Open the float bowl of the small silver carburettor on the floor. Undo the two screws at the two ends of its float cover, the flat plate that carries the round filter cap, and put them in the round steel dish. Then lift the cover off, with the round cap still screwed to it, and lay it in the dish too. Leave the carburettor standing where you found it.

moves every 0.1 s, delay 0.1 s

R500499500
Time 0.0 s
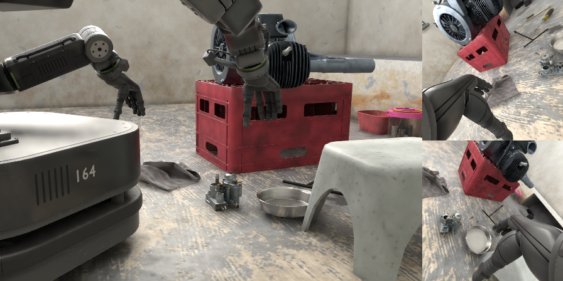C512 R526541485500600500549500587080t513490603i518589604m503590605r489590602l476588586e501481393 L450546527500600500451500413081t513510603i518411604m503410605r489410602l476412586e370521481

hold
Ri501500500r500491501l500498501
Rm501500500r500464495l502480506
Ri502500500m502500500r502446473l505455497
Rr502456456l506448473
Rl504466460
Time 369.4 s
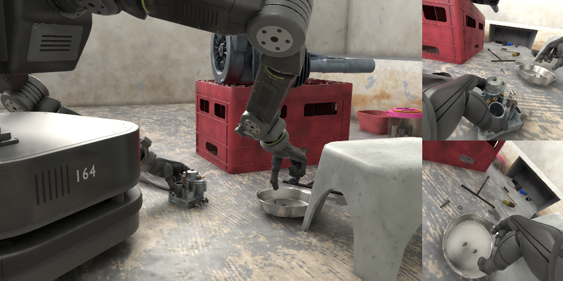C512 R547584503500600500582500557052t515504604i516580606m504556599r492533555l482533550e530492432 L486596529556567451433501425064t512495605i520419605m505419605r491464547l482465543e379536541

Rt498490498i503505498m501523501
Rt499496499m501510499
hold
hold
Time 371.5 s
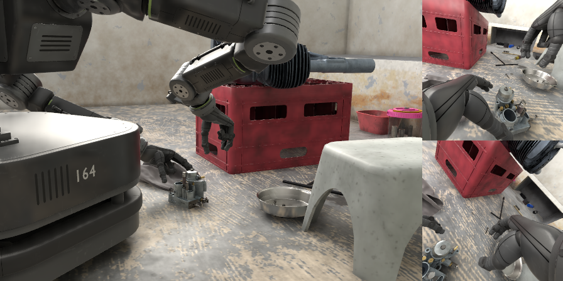C512 R503567526501600500576500565046t513510605i520569605m505568605r491533556l482533550e529496454 L479587536556567451434501425081t513511603i520411604m505410605r492466555l482467549e371530550

R465519518e487504546 L467461529
R476522512e488507533 L469462527
R487518506e492509516 L478473519
Re496505506
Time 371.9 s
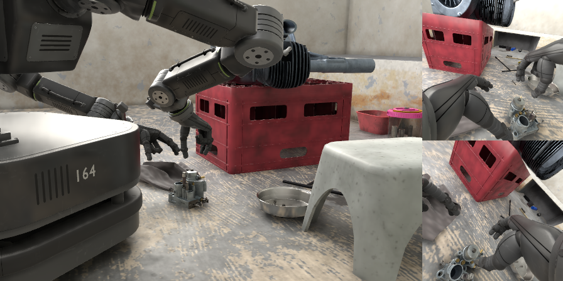C512 R491573532501600500575500566046t513510605i520569605m505568605r492533556l482533550e525499470 L468574545556567451434501425081t513511603i520411604m505410605r492466555l482467550e359519560

hold
hold
hold
R500509500 L500499500
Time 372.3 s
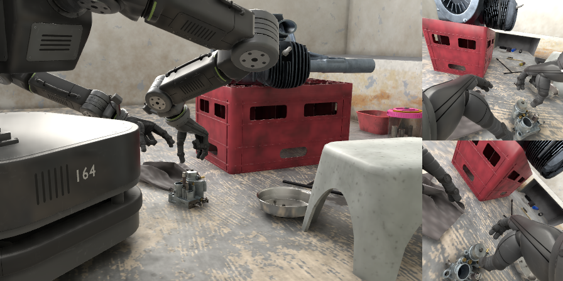C512 R489575533500600500575500566046t513510605i520569605m505568605r492533556l482533550e524500471 L465571547556567451434501425081t513511603i520411604m505410605r492466555l482467550e356515562

R500519499
R500526499
R499526499
R500521500
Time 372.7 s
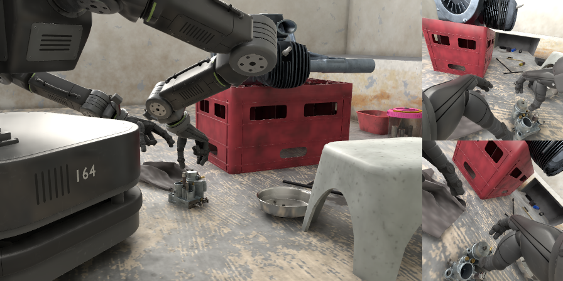C512 R489580533500600500575500566046t513510605i520569605m505568605r492533556l482533550e522503471 L465571547556567451434501425081t513511603i520411604m505410605r492466555l482467550e356515562

R500516500
R500509500
hold
hold
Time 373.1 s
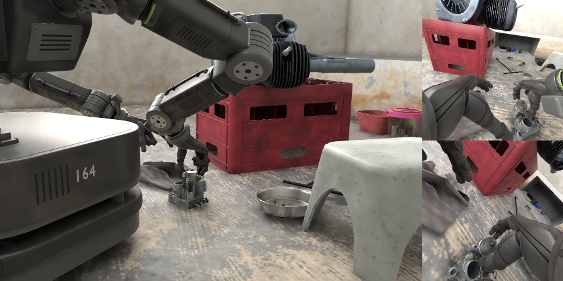C512 R489586533500600500575500566046t513510605i520569605m505568605r492533556l482533550e521506472 L465570547556567451434501425081t513511603i520411604m505410605r492466555l482467550e356515562

hold
Rt500503500i500497500m500497500
Rt500505500i500495500m500495500
Ri500495500m500495500
Rt500505500i500495500m500495500
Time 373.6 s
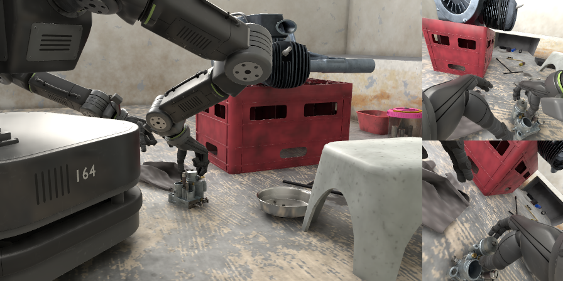C512 R489587533500600500575500566040t513513605i520565605m505565605r492533556l482533550e521507472 L465571547556567451433501425081t513511603i520411604m505410605r492466555l482467550e356515562

Rt500504500i500495500m500495500
Rt500504500i500495500m500495500
Rt499504500i500495500m500495500
Rt499505500i500495500m500495500
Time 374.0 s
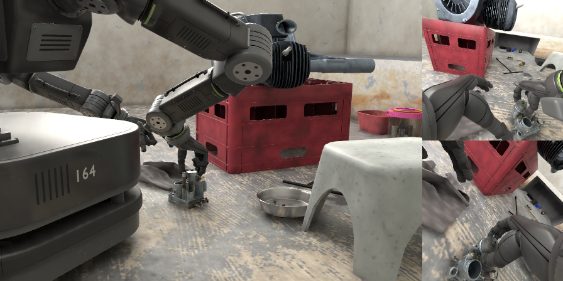C512 R489587533500600500575500566029t513517605i520560605m505559605r492533556l482533550e521507472 L465571547556567451434501425081t513511603i520411604m505410605r492466555l482467550e356515562

Rt500505500i500495500m500495500
Rt500505500i500495500m500500499
Rt500503499i500498499m500498499
Rt500508498i499497499m500496499r500500499l500500498
Rt501511497i499495498m500494498r500500497
Rt501509498i499496499m500495499l501500498
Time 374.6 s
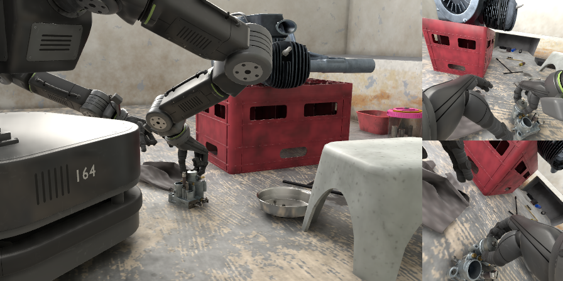C512 R489587533500600500575500566023t513520605i520556605m505557605r492533555l482533550e521507472 L465571547556567451434501425081t513511603i520411604m505410605r492466555l482467550e356515562

Rt500508498l501500498
Rr500500498
Rm500495498r500500498l500500498
hold
Rr500500498l500500498
hold
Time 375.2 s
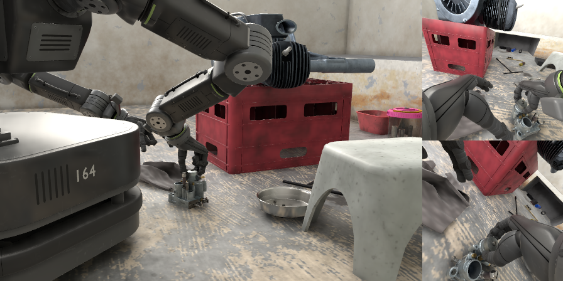C512 R489587533501600500575500566022t513521604i520556605m505556605r492533550l482533546e521507472 L465571547556567451433501425081t513511603i520411604m505410605r492466555l482467550e356515562

hold
R500497500r499501498l500501498
R500494500e502495502
R500490500
R500486499
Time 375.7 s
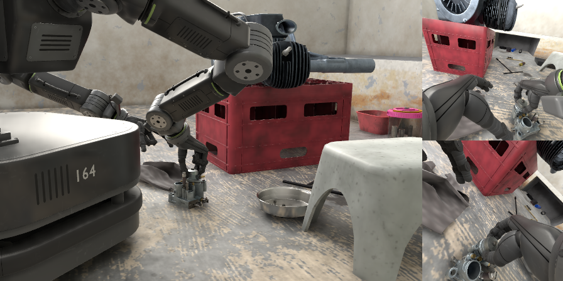C512 R489586533501600500575500566022t513522604i520556605m505556605r491534548l482534544e521506472 L465571547556567451434501425081t513511603i520411604m505410605r492466555l482467550e356515562

R500479499
R500475500r500501499l500501499
R500480500t500508498i499496499
Rt500510498i499495499m500494498
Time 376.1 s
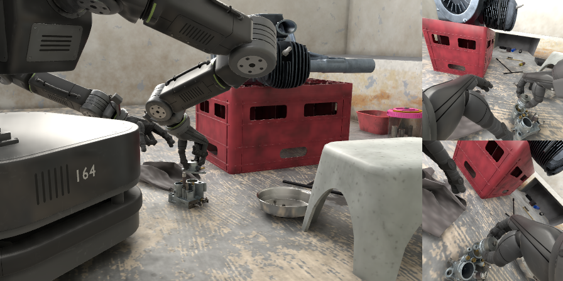C512 R489579532500600500575500566022t512522604i520556605m505556605r491535548l482534543e522503471 L465570547556567451433501425081t513511603i520411604m505410605r492466555l482467550e356515562

Rt501511498i499494499m500493498r500501499
hold
R500499500
R502499499t501511497r500501500
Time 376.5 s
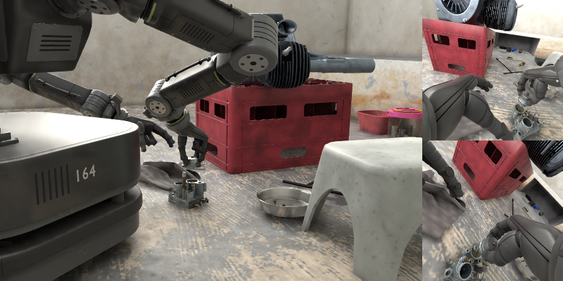C512 R489578533500600500575500566021t512522604i520555605m505556605r492536547l482535543e523502471 L465571547556567451434501425081t513511603i520411604m505410605r492466555l482467550e356515562

R513497496
R527495492500501500500e511487482
R542494487500502500500e515482471
R552494484500504500500e515481466
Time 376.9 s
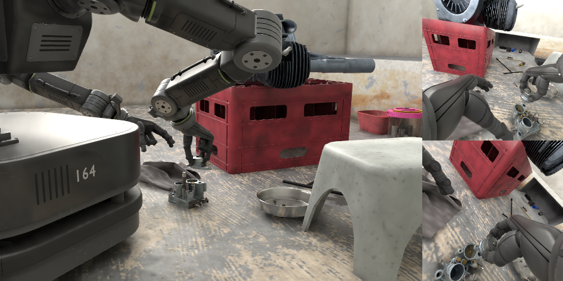C512 R495577531500600500575500566021t512522604i520555605m505556605r492536547l482535543e525501468 L465571547556567451433501425081t513511603i520411604m505410605r492466555l482467550e356515562

R557495482500504500500e514481462
R559497482500504500500
R559499482500503500500
R559501482500504500500
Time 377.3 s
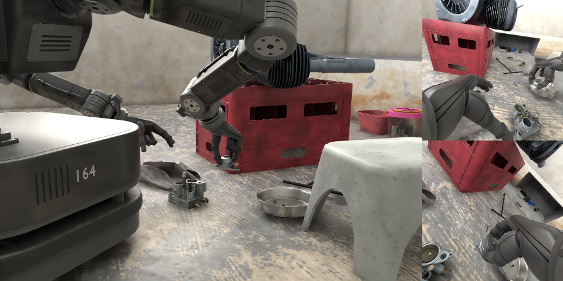C512 R514576525500600500578500562021t512522604i520555605m505556605r492536547l482535543e529494456 L465570547556567451434501425081t513511603i520411604m505410605r492466555l482467550e356515562

R559502482500504499500
R558503482501504499500e503489475
R558505482501503499500
R556507482501503500500
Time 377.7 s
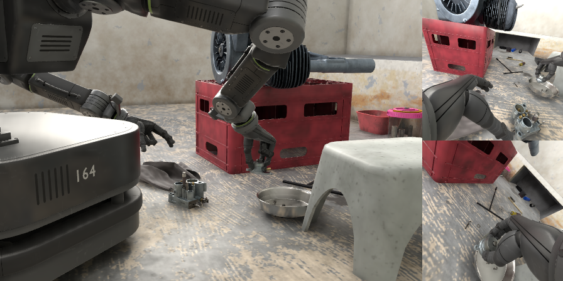C512 R534577519500600500581500559021t512522604i520555605m505556605r492536547l482535543e531491446 L465571547556567451433501425081t513511603i520411604m505410605r492466555l482467550e356515562

R550512484
R540514487500502499500
R525511492
hold
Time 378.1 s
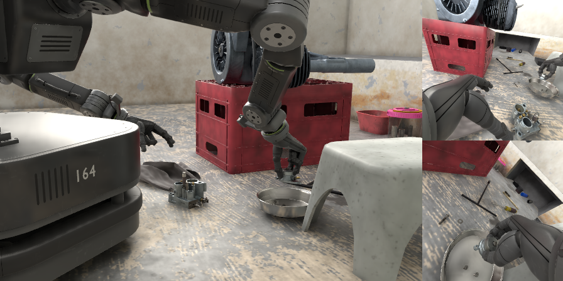C512 R550581514500600500582500557021t512522604i520555605m505556605r492536547l482535543e531490442 L465570547556567451433501425081t513511603i520411604m505410605r492466555l482467550e356515562

hold
R500499500t501507499i500497499m499495498
hold
hold
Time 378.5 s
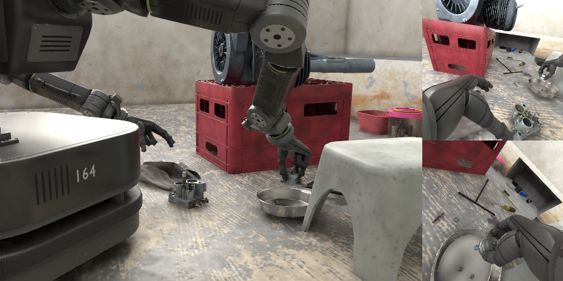C512 R552582514501600500582500557021t512521604i520555605m505556605r492536547l482535543e531490442 L465571547556567451434501425081t513511603i520411604m505410605r492466555l482467550e356515562

hold
hold
R500510500
R500520500
R500528500
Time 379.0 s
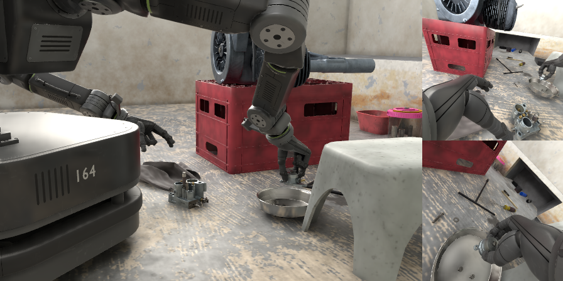C512 R552583514501600500583499556021t513521605i520555605m505556605r492536547l482535543e531491442 L465570547556567451434501425081t513511603i520411604m505410605r492466555l482467550e356515562

R499528500e496514514
R500524500500500500500t500510498i499496499e497511515
R499519500t501511497m500495498e497510511
R500513500i499495498m500494498
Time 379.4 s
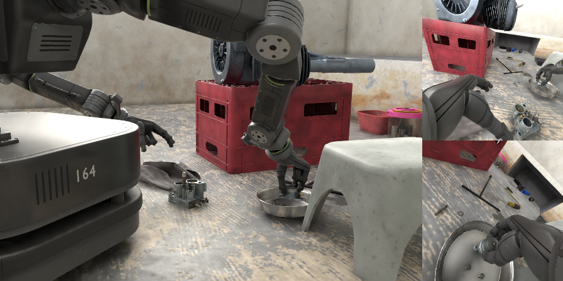C512 R552593514500600500582500557021t513521605i520555605m505556605r492536547l482535543e530496447 L465570547556567451434501425081t513511603i520411604m505410605r492466555l482467550e356515562

R500509499t501509498i500496499m500495498
Rt500506499
R500501500i500497499
Rt500508498m500496499
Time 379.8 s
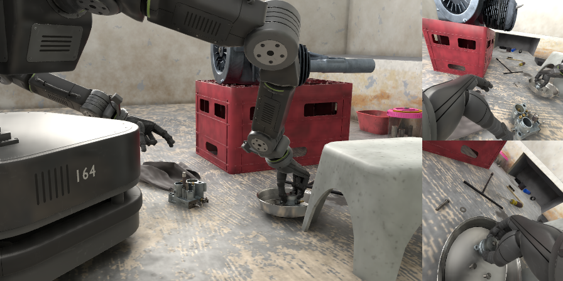C512 R552596514500600500582500557021t513521604i520555605m505556605r492536547l482535543e529498448 L465570547556567451434501425081t513511603i520411604m505410605r492466555l482467550e356515562

Rt500510497
Rt500512497i499496499m500495499
hold
Rt500509498i499497499m500496499
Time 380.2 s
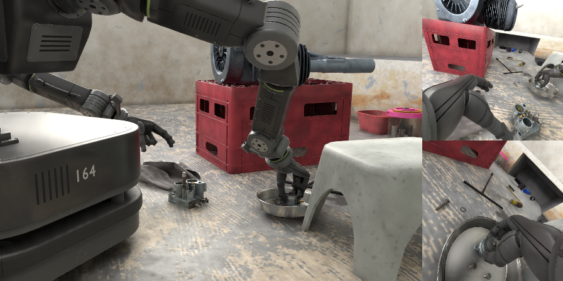C512 R552596514500600500583500556021t512521604i520555605m505556605r492536547l482535543e529498448 L465571547556567451434501425081t513511603i520411604m505410605r492466555l482467550e356515562

Rt500503500i500499500m500499500
Rt500499500i500501500m500501500
Rt500499500i500501500
Rt500498500i500502500m500503500
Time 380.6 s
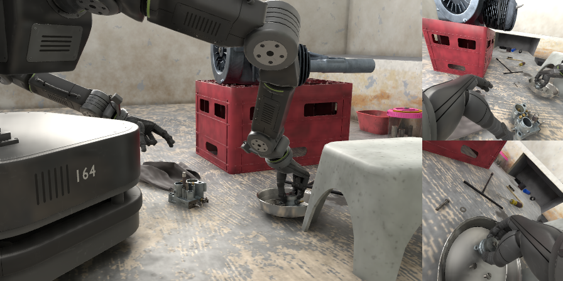C512 R552596514500600500583500556023t512520605i520555605m505556605r492536547l482535543e529498448 L465571547556567451434501425081t513511603i520411604m505410605r492466555l482467550e356515562

Rt500498500i500503500m500503500
Rt500494500i500507500m500507500r500499501l500500501
Rt500492500i500510500m500509500r500500503
R500499500t500494500r500499504l500498504
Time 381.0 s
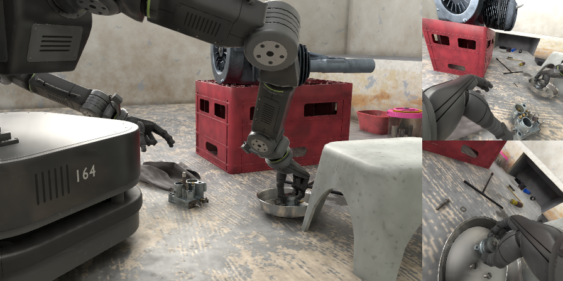C512 R552597514500600500583500557032t512516604i520560605m505561605r492536547l482535543e529498448 L465571547556567451434501425081t513511603i520411604m505410605r492466555l482467550e356515562

Rl500499503
Rr500498505l501499505
hold
Rl501499503
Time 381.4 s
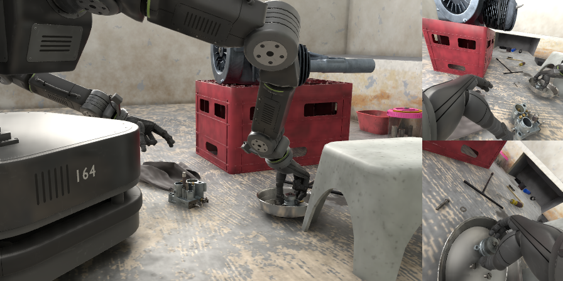C512 R552597514500600500583500557043t512511604i520567605m505567605r492534553l482533548e529498448 L465570547556567451434501425081t513511603i520411604m505410605r492466555l482467550e356515562

Ri500501500r500500502l500500501
Rl500500501
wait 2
R500488500
R500477500
R500461500
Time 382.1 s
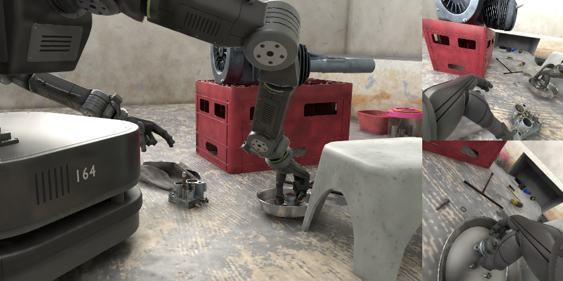C512 R552596514500600500583500557043t512511604i520568605m505567605r492534555l482533550e529498448 L465571547556567451434501425081t513511603i520411604m505410605r492466555l482467550e356515562

R500455500
R500464500
hold
hold
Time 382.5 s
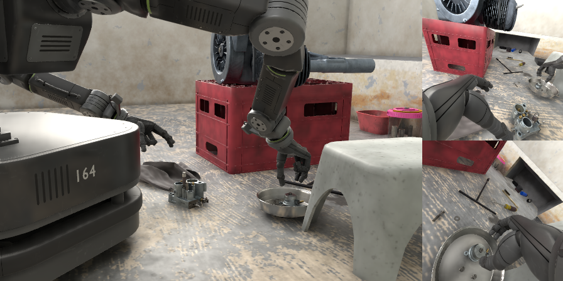C512 R552583514501600500583499556043t512511604i520568605m505567605r492534555l482533550e531491442 L465570547556567451433501425081t513511603i520411604m505410605r492466555l482467550e356515562

hold
hold
R492485501500499500500t500494500i500505500m501506500
R483471504t500489500i500511500m501512500e502486493
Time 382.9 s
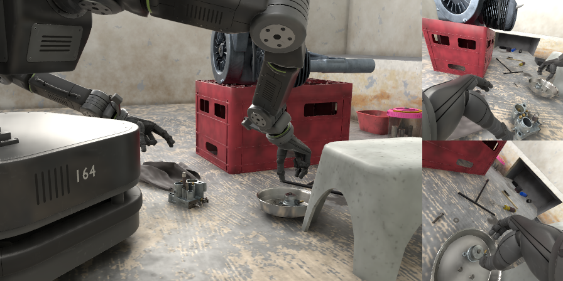C512 R552582514500600500582500557044t512511604i520568605m505567605r492534555l482533550e531490442 L465571547556567451434501425081t513511603i520411604m505410605r492466555l482467550e356515562

R466463508500498500500t500484500i500515501m500516501
R452465512t501483498i500517499m500517500
R440473514500498500500t501488498i500511499
R435479516500498500500
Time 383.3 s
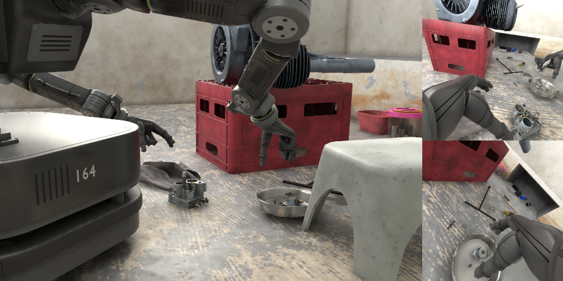C512 R540571517501600500581499558080t512493604i520586605m505586605r492534555l482533550e532486439 L465571547556567451434501425081t513511603i520411604m505410605r492466555l482467550e356515562

R432486516m500502500e500505527
R430490517500498501500e499507535
R430495517500497501500e496511542
R430499516e493516546
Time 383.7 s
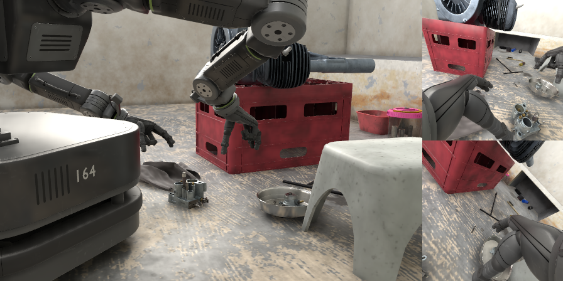C512 R517566522500600501580499560080t513489603i520589604m505590605r492534555l482533550e532488447 L465571547556567451434501425081t513511603i520411604m505410605r492466555l482467550e356515562

R430505517e488512559
R432511516500498500500e482496576
R444519514e478490576
R459524509e477494562
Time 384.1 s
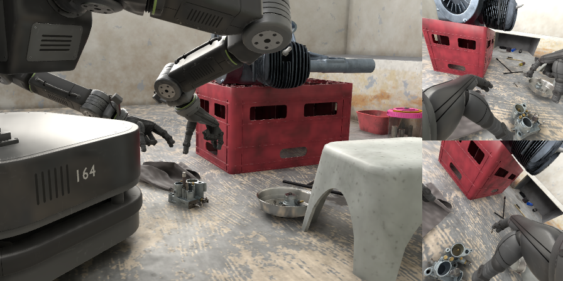C512 R494568528500600501579500562080t513489603i520589604m505590605r492534555l482533550e528491466 L465570547556567451434501425081t513511603i520411604m505410605r492466555l482467550e356515562

R477520505
hold
hold
hold
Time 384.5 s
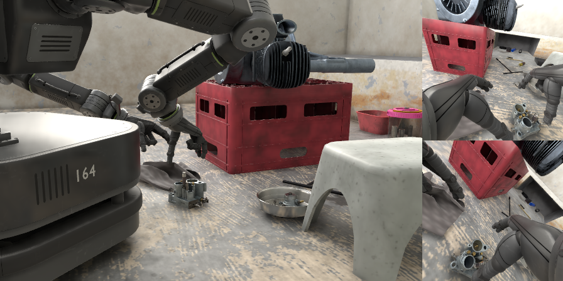C512 R486574529500600500579499562080t513489603i520589604m505590605r492534555l482533550e522490482 L465570547556567451433501425081t513511603i520411604m505410605r492466555l482467550e356515562

hold
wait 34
R500514500500499500500
R500527500500498500500
R500537500e491520506
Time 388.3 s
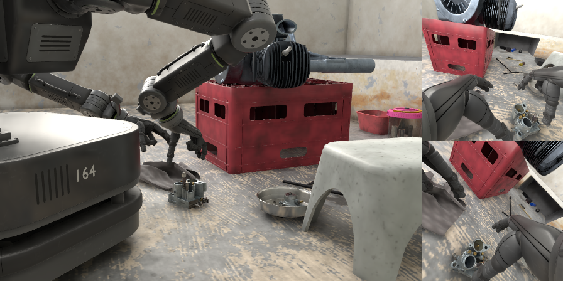C512 R486576530500600500578500562080t513489603i520589604m505590605r492534555l482533550e522491482 L465570547556567451433501425081t513511603i520411604m505410605r492466555l482467550e356515562

R500536500
R500531500
R500526499
R500520500
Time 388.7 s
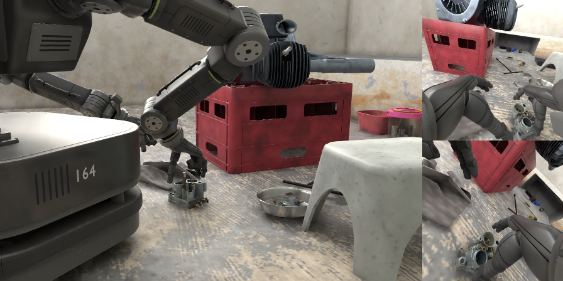C512 R486589530500600500577500563080t513489603i520589604m505590605r492534555l482533550e519498483 L465571547556567451434501425081t513511603i520411604m505410605r492466555l482467550e356515562

R500515500
R500509500
hold
hold
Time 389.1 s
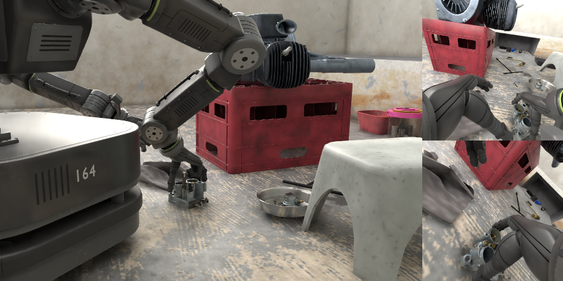C512 R486594530500600500577500563080t513489603i520589604m505590605r492534555l482533550e517502484 L465570547556567451434501425081t513511603i520411604m505410605r492466555l482467550e356515562

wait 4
Rt500504501i500499500m500499500
Rt499511502i500495501m500495500
Ri500495501
Rt500508501i500493501m500495500
Rt500505500i500494500m500495500
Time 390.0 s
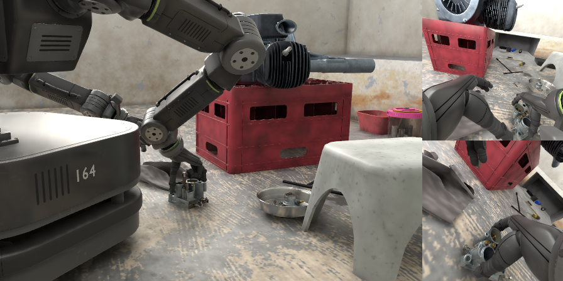C512 R486594530500600500577500563075t512497604i520585605m505586605r492534555l482533550e517502483 L465571547556567451434501425081t513511603i520411604m505410605r492466555l482467550e356515562

Rt500499500m500495500
Ri500501500m500495500
Rm500495500
Rt500509501i500495501m500496500
Rt501521500i499488501m500491500r500500498l500500498
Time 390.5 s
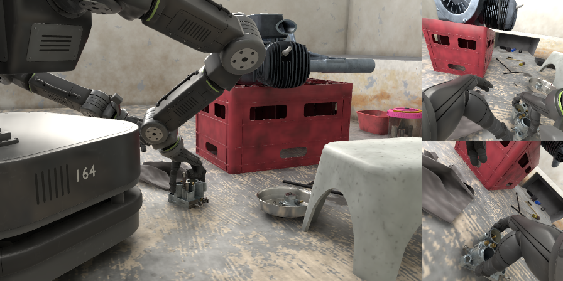C512 R486594530500600500577500563071t513498605i520582605m505580605r492534555l482533550e517502484 L465570547556567451434501425081t513511603i520411604m505410605r492466555l482467550e356515562

Rt502532497i499483500m500485499
Rt501532497i499483500m500484499r500500497l501500498
Rt501532497m500483499l501500498
Rm500483498r500500498
Rr500500498l500500498
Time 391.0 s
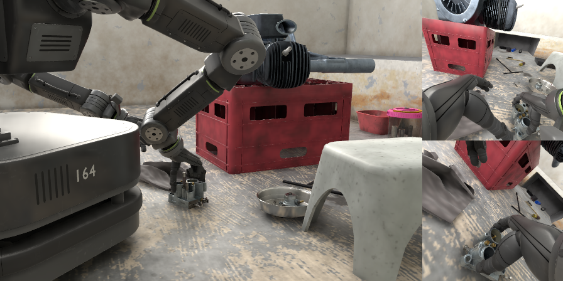C512 R486594530500600500577500563065t513501605i521579605m505579605r492534552l483533547e517502484 L465570547556567451434501425081t513511603i520411604m505410605r492466555l482467550e356515562

Rr500500498l500500498
hold
R500496500r500500498l500500498
R500490500
R503485499500502500500e504490500
R507482499500504500500r500501498l500501499
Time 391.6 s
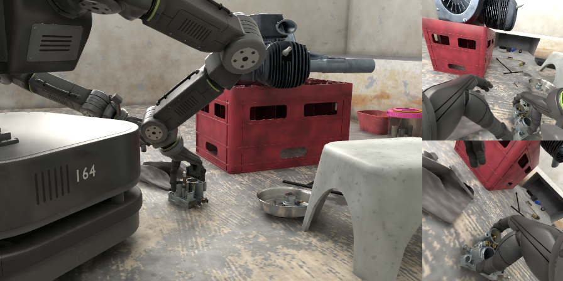C512 R486592529500600500577500563065t513501605i521579605m505579605r492534549l482533544e517502483 L465571547556567451434501425081t513511603i520411604m505410605r492466555l482467550e356515562

R513484498500507500500
R517488497500510500500
R520493497500512500500
R522496496500514500500
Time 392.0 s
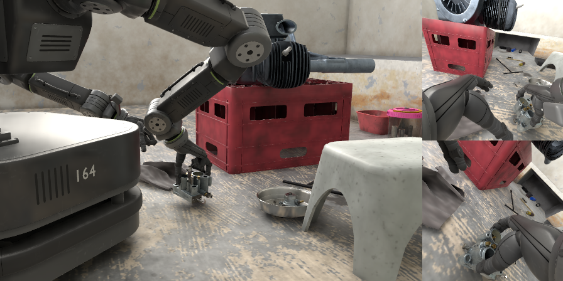C512 R490588529500600500583500556065t513501605i521578605m505579605r492535548l482534543e519498482 L465570547556567451434501425081t513511603i520411604m505410605r492466555l482467550e356515562

R524497496500515499500i498484500r499501499l500501499
R526498495500516499500e504498493
R526498495500515499500e504497494
R526498495500515500500e504497494
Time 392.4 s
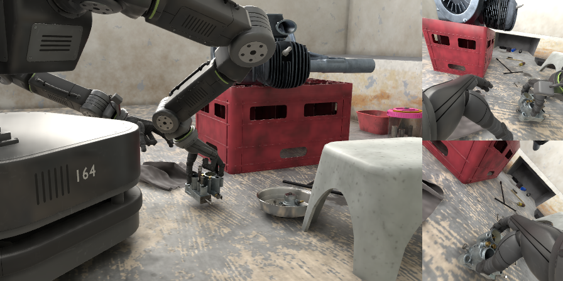C512 R498588527500600500591500541065t513501605i520578605m505579605r491535547l482535543e521498478 L465571547556567451434501425081t513511603i520411604m505410605r492466555l482467550e356515562

R524499496500514500500
R522502496500513500500
R519505496500512500500
R516507497500510500500
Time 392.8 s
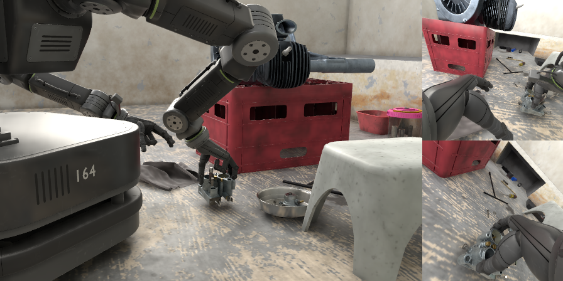C512 R506589526500600500597500525065t513501605i520578605m505579605r491535547l482535542e523497476 L465571547556567451433501425081t513511603i520411604m505410605r492466555l482467550e356515562

R511506498500507500500
hold
hold
hold
